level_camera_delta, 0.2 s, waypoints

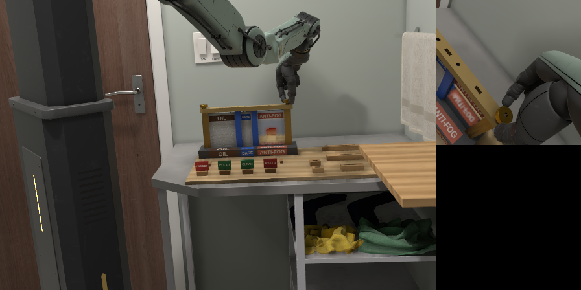R 215 245 1688, 1 100 0, -25 0 97, 16, tips 17 31 149, 24 79 150, 8 54 84, -13 50 75. Base. Camera 444, -2 23 97, 100 7 0

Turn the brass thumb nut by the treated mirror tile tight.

R500500500500500500489t485509500i515492500m500500499r500500500 B500500500
